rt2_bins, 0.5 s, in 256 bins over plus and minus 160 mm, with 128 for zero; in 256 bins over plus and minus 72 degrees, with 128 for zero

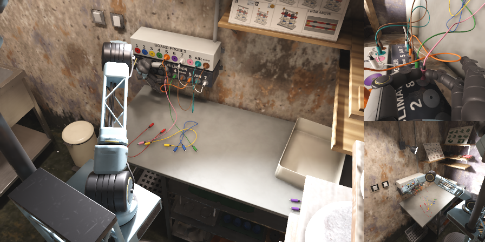R 819 285 239, 37 -84 -40, -9 40 -91, 4, tips 0 -17 158, 30 95 177, 0 11 160, -30 94 176. Base. Camera -249 -486 1239, 59 37 -72, 52 -85 -2

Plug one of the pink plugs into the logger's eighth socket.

0 130 129 129 128 128 128 255 128 130 126 128 128 128 128 125 125 128 128 128 128 128 128
